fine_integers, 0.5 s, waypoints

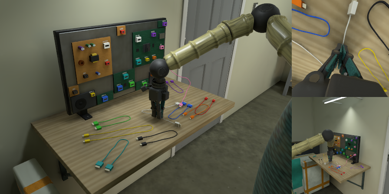R 718 -28 30, 0 0 -100, -28 96 0, 2. Camera 14 575 589, 71 -54 -45, -60 -80 1
71847,-2846,3024,-4447,31074,-17,219

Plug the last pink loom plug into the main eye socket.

71792,-2880,1870,-4447,31014,-41,2437
